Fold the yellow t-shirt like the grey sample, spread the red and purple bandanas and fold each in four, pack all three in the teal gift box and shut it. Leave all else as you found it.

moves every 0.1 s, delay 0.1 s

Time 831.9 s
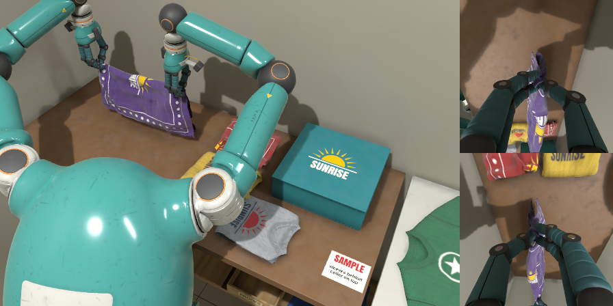C543 R463673504497599513452510413000t500492646i512505647m488504647e527639465 L394673542505600509548490587000t500510646i512498646m488498647e343644487

hold
hold
hold
hold
R502501503 L501501504
R504502507501500500500 L503502507501499499500
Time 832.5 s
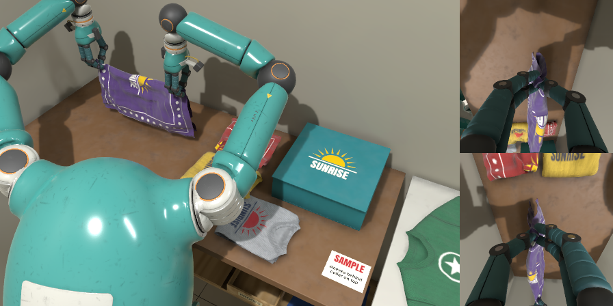C543 R463673504497599513452510413000t500492646i512505647m488504647e527639465 L394673542505600509548490587000t500510646i512498646m488498647e343644487

R505503508 L504503508
R504504507500500499500 L504503507500500500500
R504505506 L503505506
R503506505 L502506505
R501506503 L502506504
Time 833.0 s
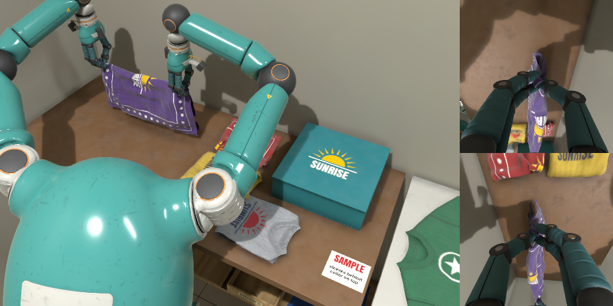C543 R465675508498599513452511413000t500492646i512505647m488504647e527641466 L396675546505599509547490587000t500510646i512498646m488498647e346645489

R500507501500500499500 L501507502
R500509499 L500509499
R499510498 L498510497
R498512496500500499500 L497512495501500499500
R496514494 L497513493
